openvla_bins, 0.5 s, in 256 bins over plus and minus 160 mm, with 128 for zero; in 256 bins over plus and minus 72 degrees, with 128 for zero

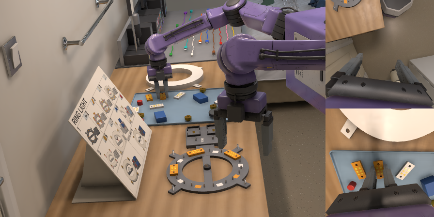R -1 -56 2183, 12 90 41, 99 -14 3, 23. L 180 80 1195, 11 90 41, 87 11 -48, 94. Base. Camera 868, -12 -90 -41

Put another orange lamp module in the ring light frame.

135 132 61 126 115 122 46 128 128 128 128 128 128 255 128 128 128
